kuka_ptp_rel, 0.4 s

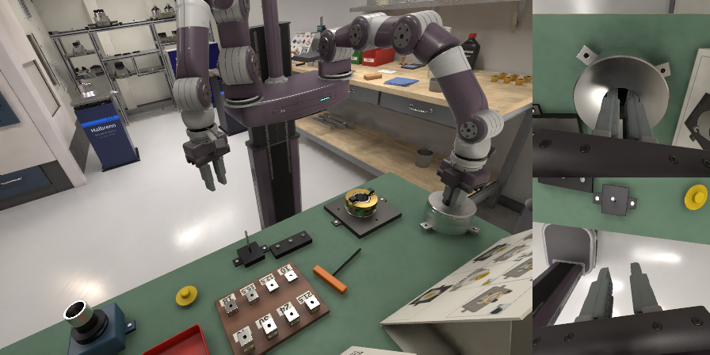R joints 40 -5 61 92 0 31 121, 302 -387 1062, 0 0 -100, 32 -95 0, 26. L joints -3 75 2 61 0 43 -97, 584 159 921, -1 0 -100, 98 -18 -1, 12. Torso joints 858. Base. Camera 874 -485 1420, -78 32 -54, 45 89 -12

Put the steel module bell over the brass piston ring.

R: PTP_REL {A1 -0.05, A2 -0.03, A3 0.02, A4 0.04, A5 -0.03, A6 -0.03, A7 0.07}
L: PTP_REL {A1 -4.64, A2 -15.70, A3 3.99, A4 15.77, A5 -0.18, A6 -4.14, A7 -1.02}
L: GRIP(30.0)
